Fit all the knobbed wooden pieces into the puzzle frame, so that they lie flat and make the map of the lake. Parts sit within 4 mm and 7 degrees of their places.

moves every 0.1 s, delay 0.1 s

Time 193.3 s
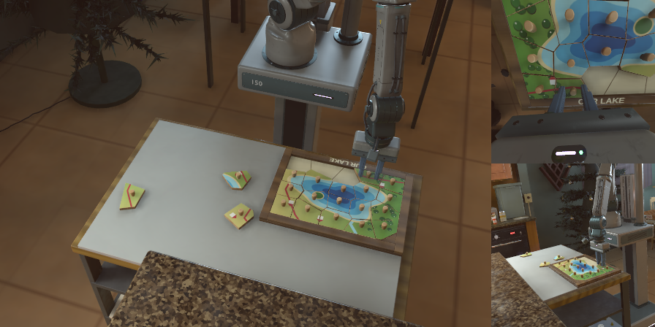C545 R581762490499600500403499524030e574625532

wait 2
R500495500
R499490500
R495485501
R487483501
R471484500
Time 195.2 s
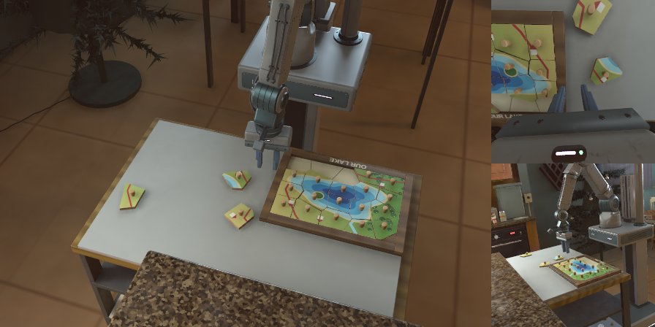C545 R508754490501600500402501519030e522618526

R465516501500499501500
R482516501
R493515500
R498512499
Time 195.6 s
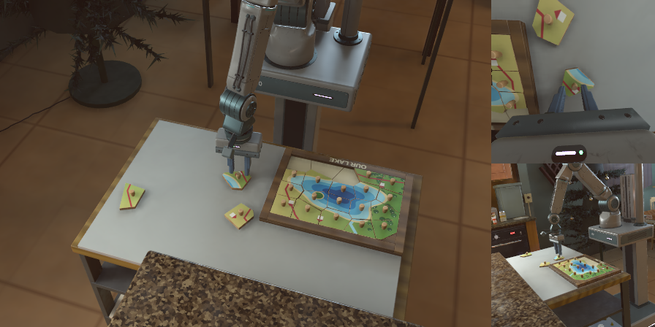C545 R495760490500600501402500518030e514623522

R500508500
R501504500
hold
R500500500
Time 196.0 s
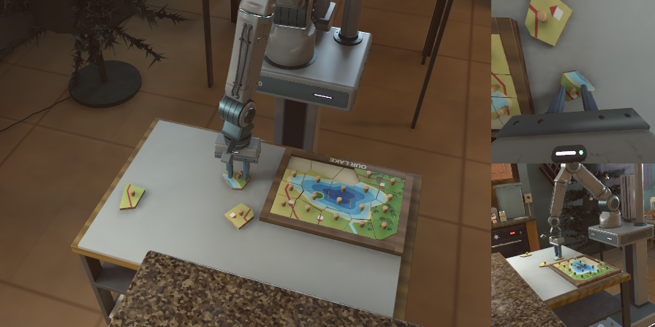C545 R495764489500600500402500518030e513624520

hold
R500500500500500500470
R500500500
hold
hold
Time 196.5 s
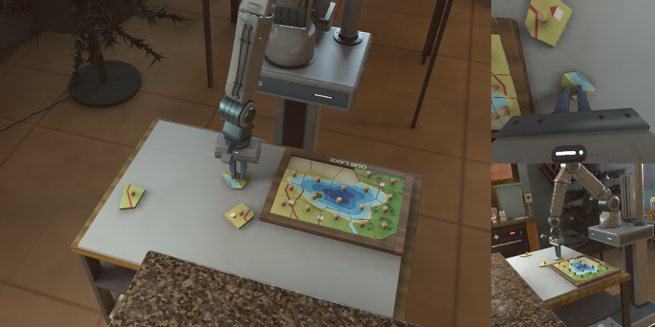C545 R495764489500600500402500518011e513624520

hold
hold
R500493500e505496503
R501486500e508491507
R505479500500498500500e511486512
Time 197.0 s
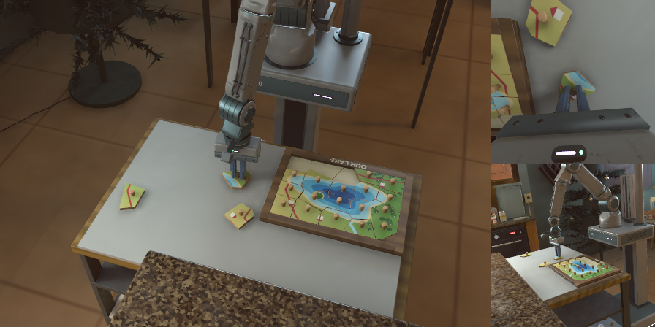C545 R495760490500600500402500517011e515622522

R512475501500496500500e515483515
R528477500500492500500e522483516
R544483500500488500500e528486513
R555491500500484500500
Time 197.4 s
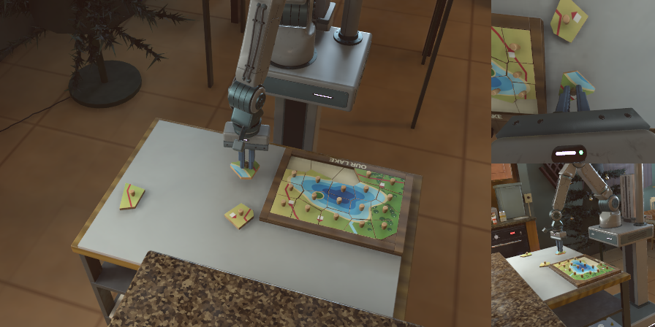C545 R506752490500600500400500507011e523616528

R559496500500482500500
R561500500500482500500
R562500499500482500500
R562500499500482500500
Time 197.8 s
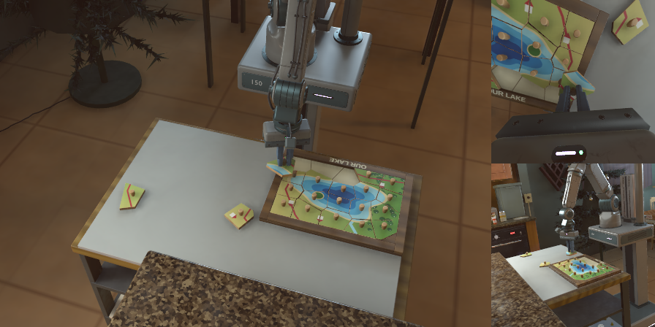C545 R531751490499600500402500481011e537614530

R561500500500482500500
R561502500500482500500
R559505500500483500500
R550510500500486499500
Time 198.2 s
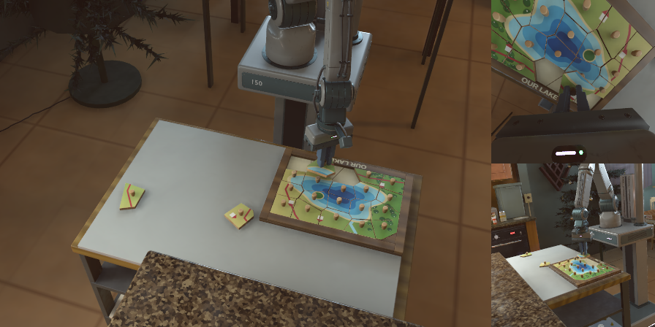C545 R557752491499600500410499456011e550615532

R538514500500489499500
R521513500500494500500
R509509500500497500500
R501505500
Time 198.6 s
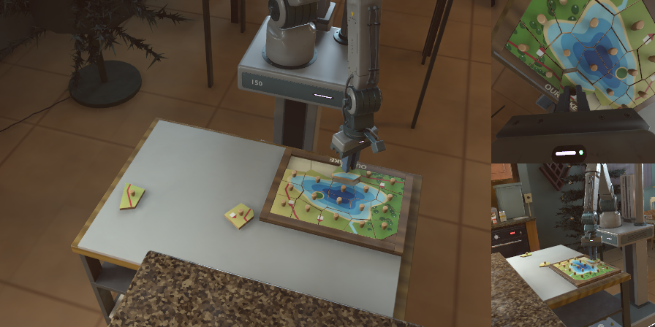C545 R568757491499600500416499446011e556619529

R499503500
hold
hold
hold
hold
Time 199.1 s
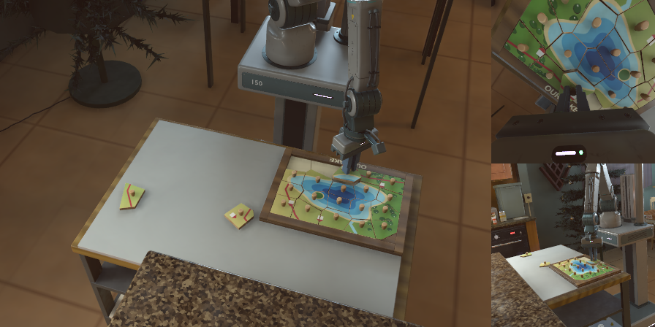C545 R567758491499600500416500446011e556620528

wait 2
R500501500
R500502500
R499503500
R499503500
R500504500
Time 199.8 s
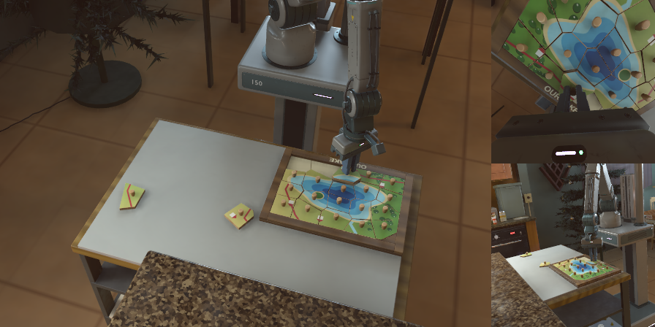C545 R567759491499600500416500446011e556620527

R500504500
R500505500
R500505500
R500504500
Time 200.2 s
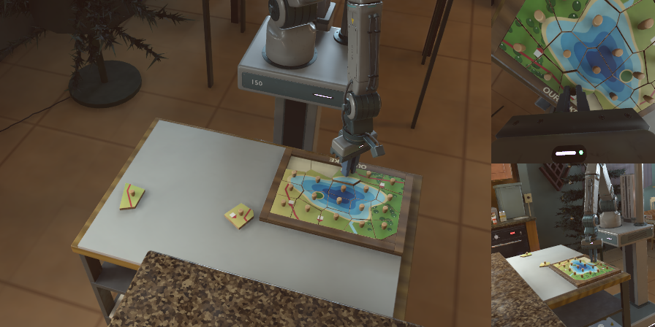C545 R567761491499600500416500446011e557622526

R500502500
hold
hold
R500500500500500500519
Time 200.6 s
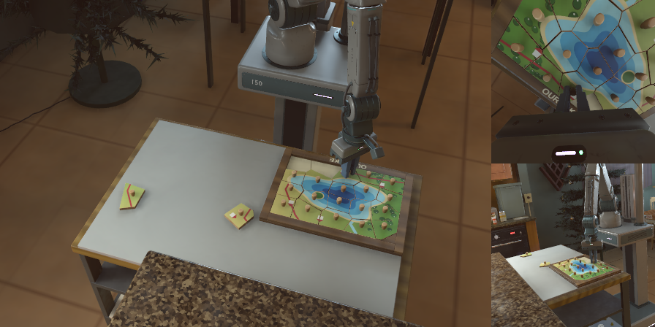C545 R567761491500600500416500446011e557622526

hold
hold
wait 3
R500496500
R499491500
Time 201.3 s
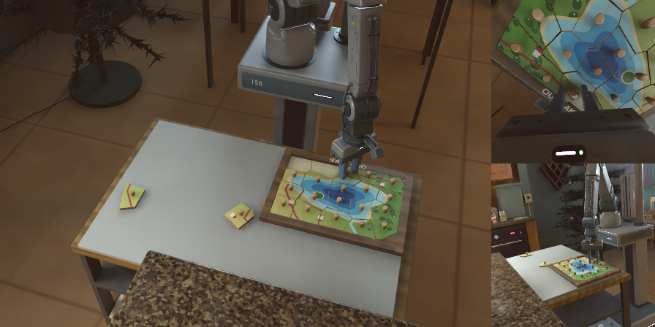C545 R568761491499600500416500446030e557622526

R494486500
R485483499
R468484497500499500500
R450488495500498500500
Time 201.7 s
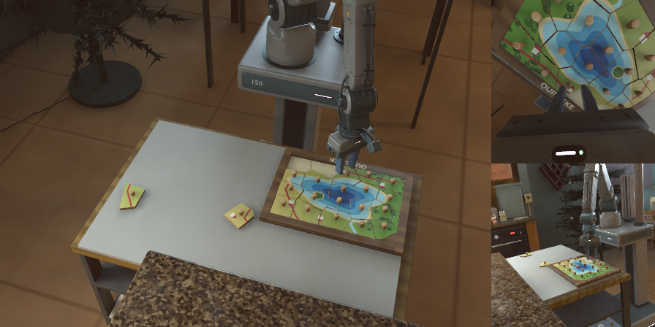C545 R561755491499600500416500446030e551617529

R437494493500498500500
R431498493500498500500e459498495
R430500493500497500500e458501495
R430500493500497500500e457503496
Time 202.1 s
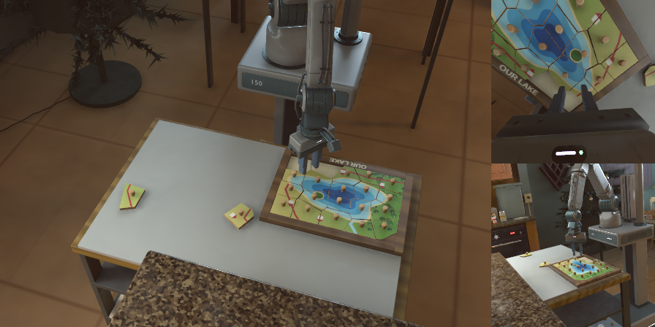C545 R533753487500600500418500443030e534616527

R429500493500498500500
R429500493500498500500
R430500494500497500500
R430500494500497500500
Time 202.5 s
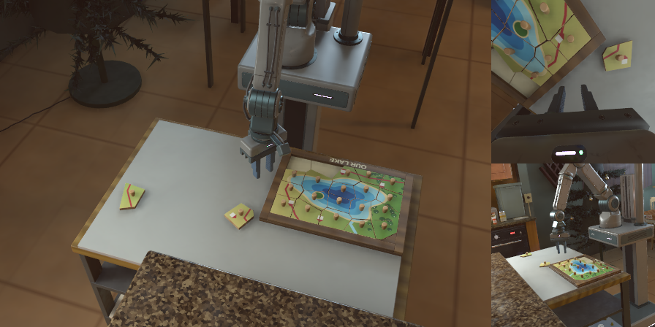C545 R500753483501600500420501439030e514618527

R429500493500498501500
R430500493500498501500
R430500493500497500500
R430500493500497500500
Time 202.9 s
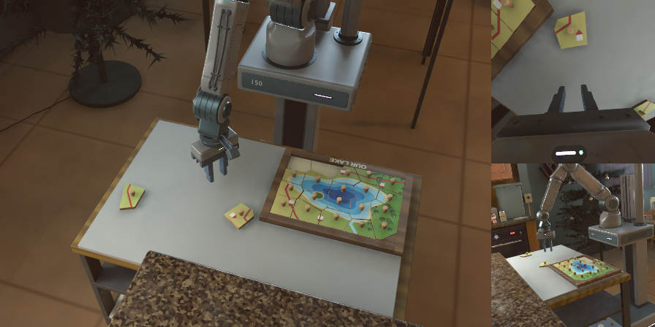C545 R471753479501600500423501436030e497624527

R429500493500498500500
R431500493500498501500
R431504493500497501500e467528498
R434509493e468533496
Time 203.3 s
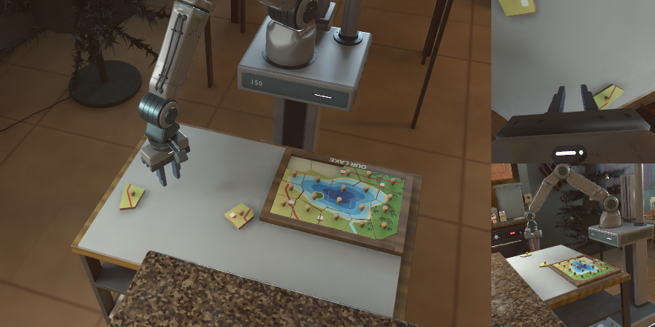C545 R445754476501600501425501434030e482634527

R446513494500498500500
R461515496
R480516498
R493516499
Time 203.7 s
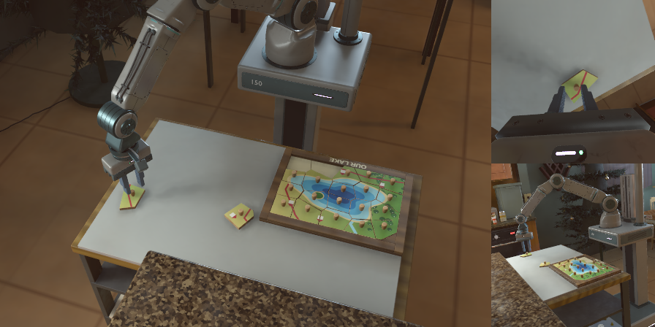C545 R427760474501600501426502433030e472646526

R499512500
R500508500
R500504500
hold
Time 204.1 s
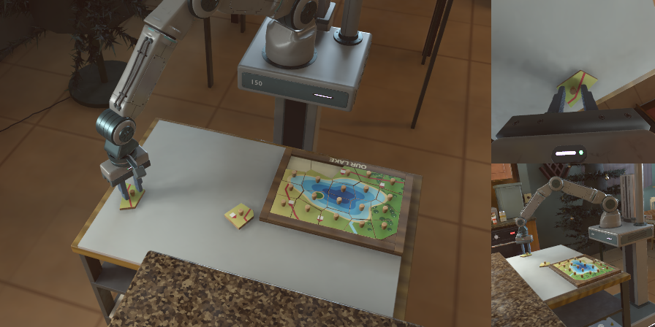C545 R427764473501600501426501433030e471649525

hold
hold
R500500500500500500470
hold
hold
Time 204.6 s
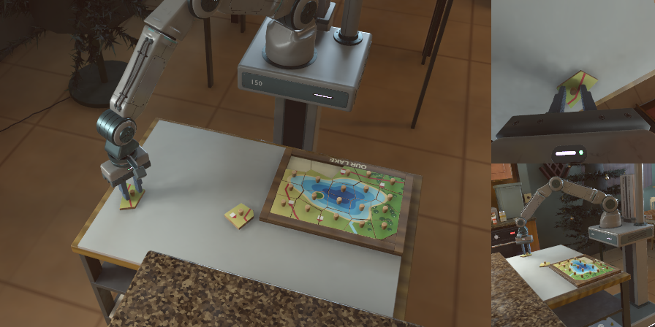C545 R427764473501600501426501433012e471649525

hold
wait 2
R500493500
R501486500
R506477501500502500500
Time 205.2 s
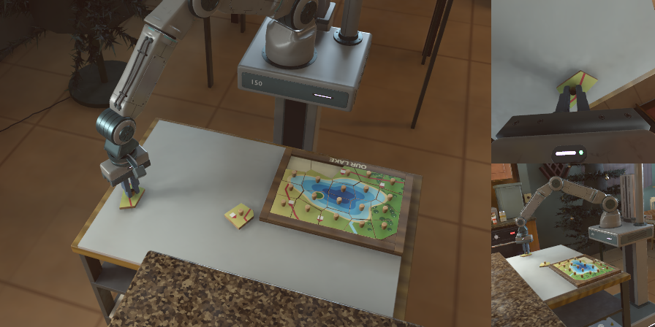C545 R427761473501600501426501433011e472647526

R515474502500506500500
R532476504500513500500
R549482508500520500500
R562490510500526500500
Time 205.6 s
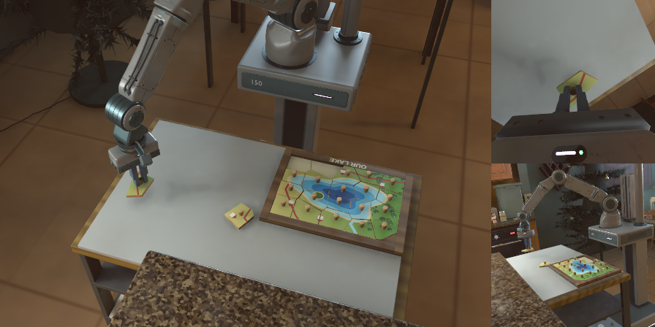C545 R443751476500600500413500451011e481635527

R568496511500528500500
R570500511500529500500
R570500511500530499500
R570500511500530499500
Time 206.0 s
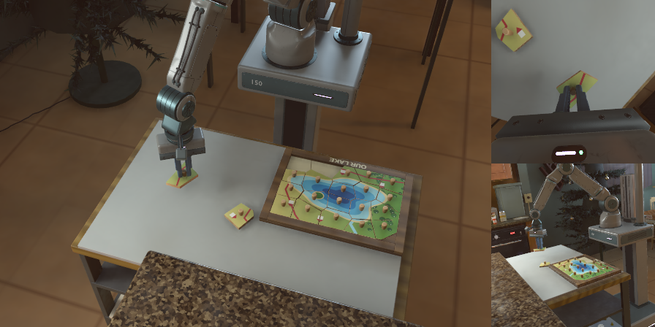C545 R469751481500600500401500486011e499623527

R570500511500529499500
R570500511500529499500
R570500511501530500500e551488500
R570500511501530500500e553491501
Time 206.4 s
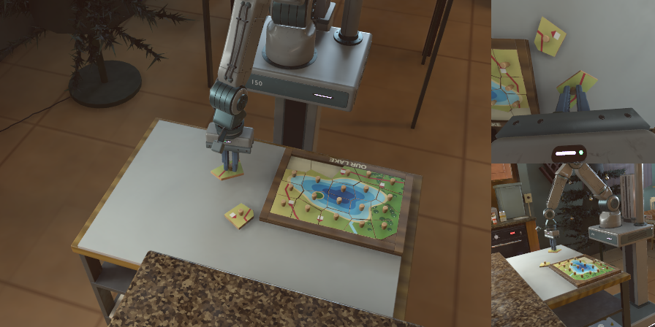C545 R498751487500600500404500529011e519617527

R570500511500529499500e552492505
R569500511500529499500e550494508
R570500512500529499500
R570502511500529500500
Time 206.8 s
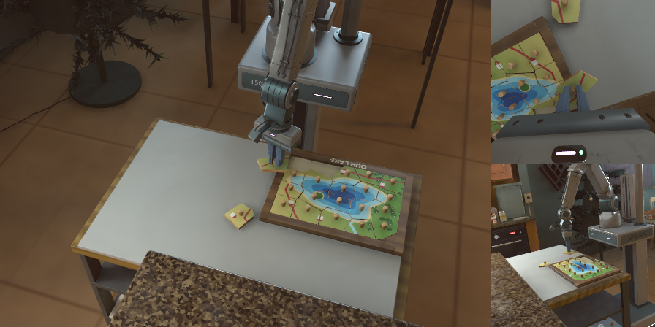C545 R527751492500600500425500566011e541614531

R568505511500528500500
R557510509501524499500
R543514507500518499500
R524513503500511499500
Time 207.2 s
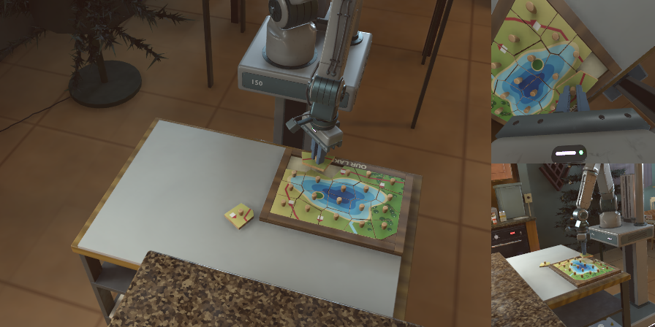C545 R551755497500600500452500588011e559616534

R510509502
R502505500
R500503500500500500500
hold
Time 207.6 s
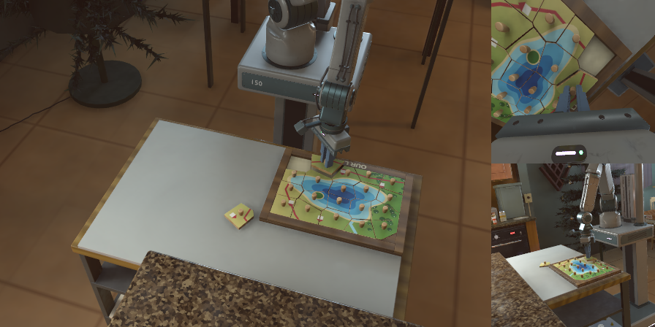C545 R553758497500600500456500590011e560618532

hold
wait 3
R500501500
R500502500
R500503500
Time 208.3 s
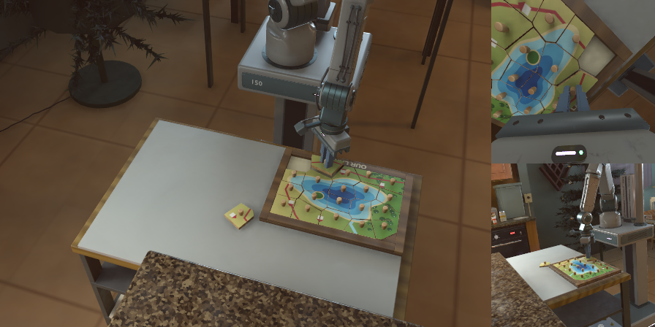C545 R553758497500600500456500590011e560618532

R499504500
R500506500
R500506500
R501506500
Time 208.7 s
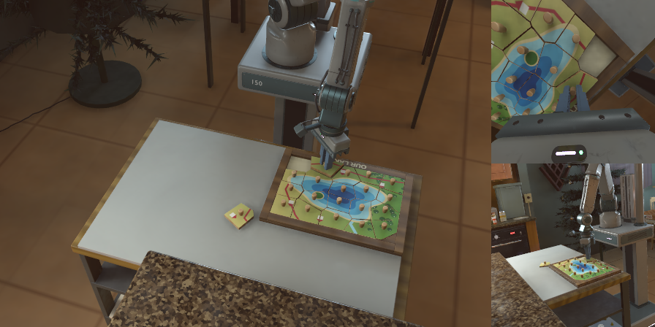C545 R553760497500600500456500590011e560620530

R501504500
R500503500
hold
hold
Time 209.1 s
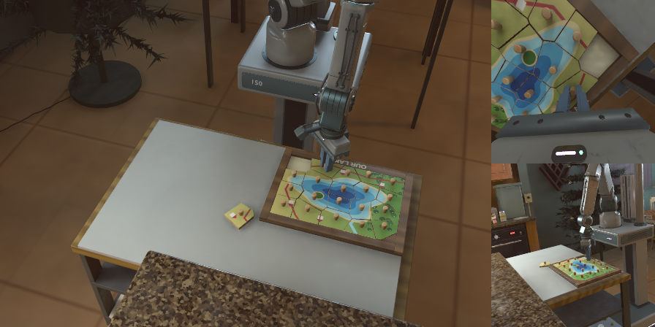C545 R554762497500600500456500590011e560621528

hold
R500500500500501500519
hold
hold
hold
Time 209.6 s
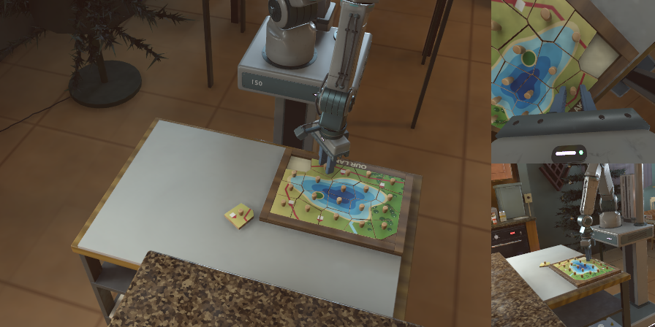C545 R554762497500600500457500590030e560621529

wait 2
R500496501
R499491500500499500500
R495485497500497500500
R488482492500493500500
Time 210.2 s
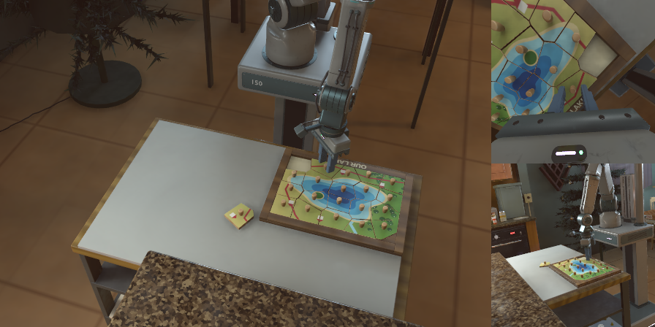C545 R553758497500600500455500589030e560619531

R473484483500483500500
R458488473500474500500
R446494465500468500500
R441498462500465500500
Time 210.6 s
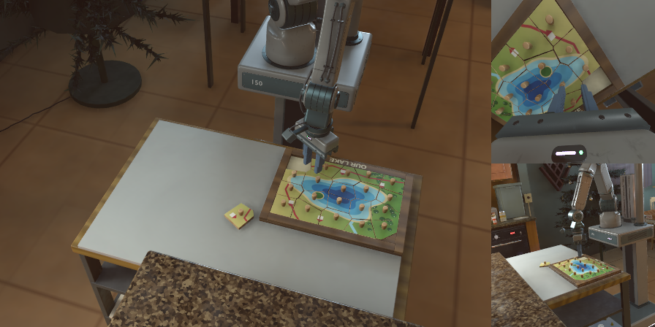C545 R537753486500600500428500569030e548617528

R440500462500464500500
R440501462500463500500
R441504462499463500500
R443508464499465500500
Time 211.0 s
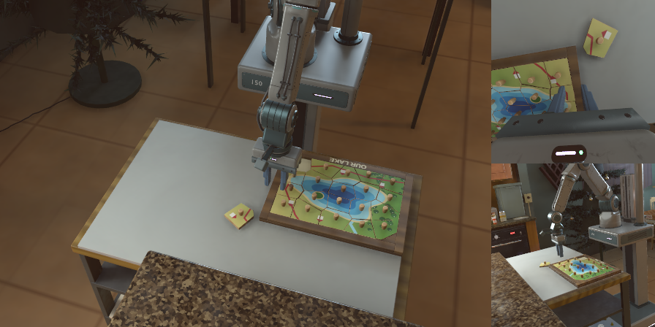C545 R513754469501600500403501523030e528624519

R453513470500472500500
R466515478500479501500
R483516488500488501500
R494515496
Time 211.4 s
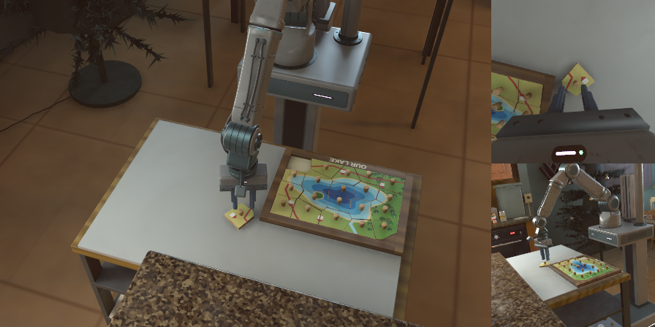C545 R498760459501600501400501491030e516633512

R499512499499499500500
R500509500
hold
hold
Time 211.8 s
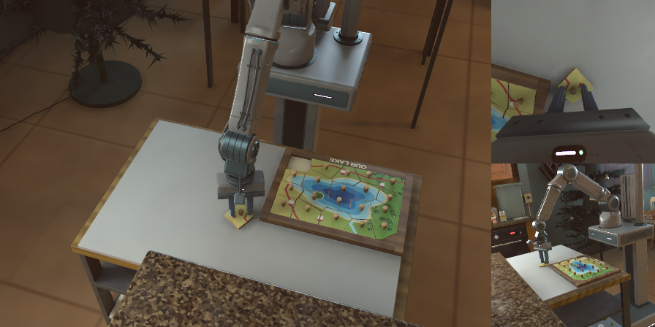C545 R498764459501600500401501490030e515636510

hold
R500500500500500500470
hold
hold
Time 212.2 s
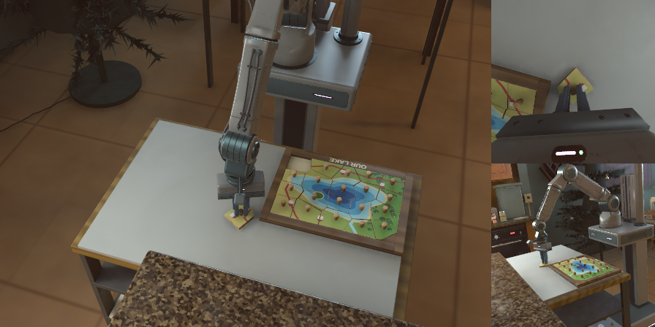C545 R498764459501600500401501490011e515635510

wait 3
R500494500e505496501
R501486501500501500500
R504478504500503500500
R508475509500506500500
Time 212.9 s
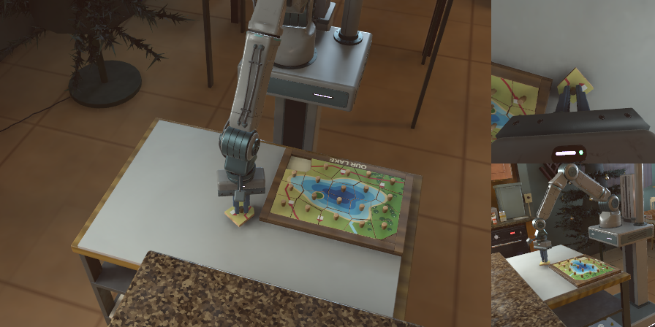C545 R499757460501600500400501493011e517632512

R518476519500513500500
R529482530500521500500
R537490538500526500500
R540497542501529500500
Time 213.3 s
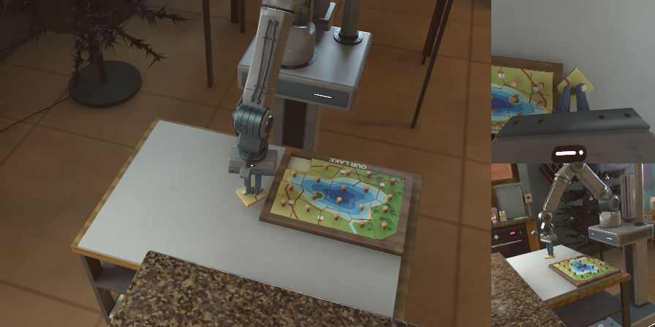C545 R511751473500600500403500524011e526621521

R541500543501530500500
R541501543500530500500
R541503543500530499500
R539505542501529499500
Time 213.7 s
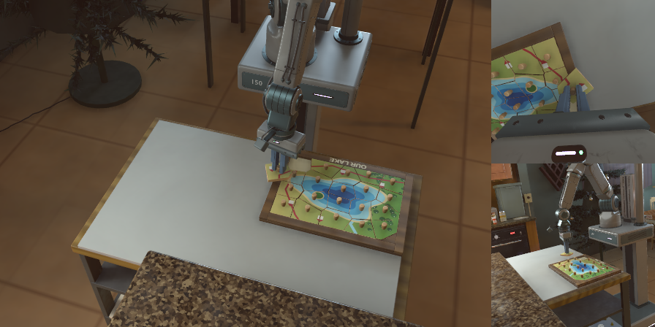C545 R526751490500600500419500559011e539615529

R533510534501525500500
R526514526500519500500
R515513515500511500500
R505509507
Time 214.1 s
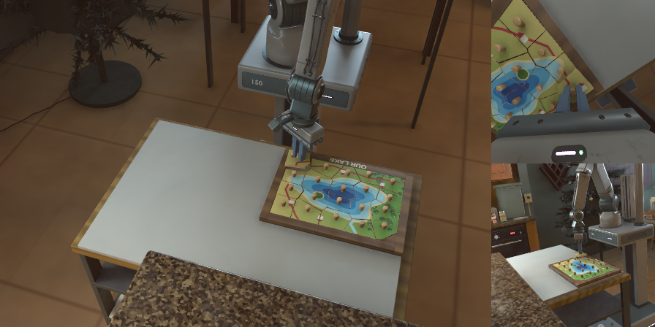C545 R536756501500600500439500579011e545615531

R501505501
R500503500
hold
hold
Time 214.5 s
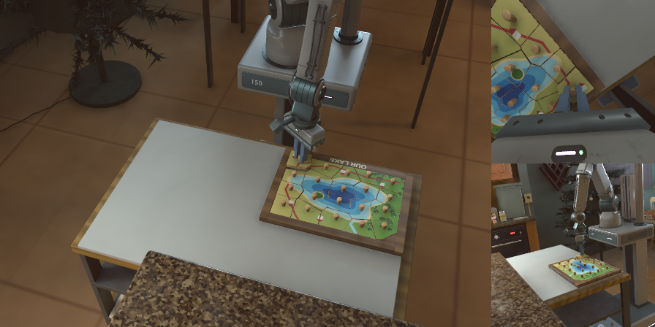C545 R536758502500600500439500580011e545616529

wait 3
R500500500
R500501500
R500503500
R500503500500501500500
R500504500
R500504500
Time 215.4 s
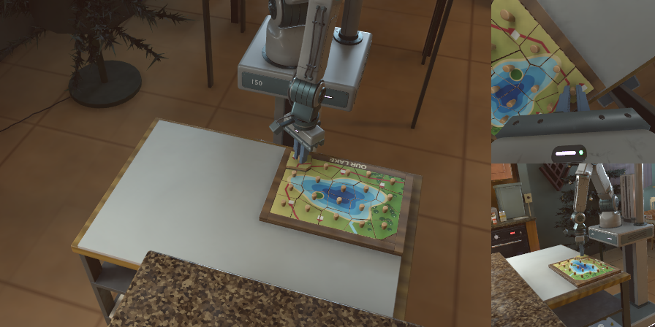C545 R536759502500600500440500580011e545616528

R500505500
R500505500
R499505500
R500504500
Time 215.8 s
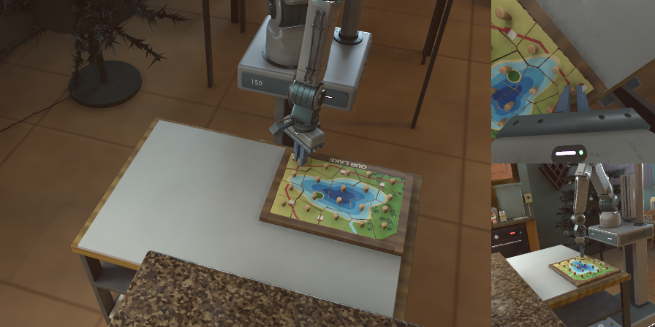C545 R537761502500600500440500580011e544618526

hold
hold
R500501500500500500519
hold
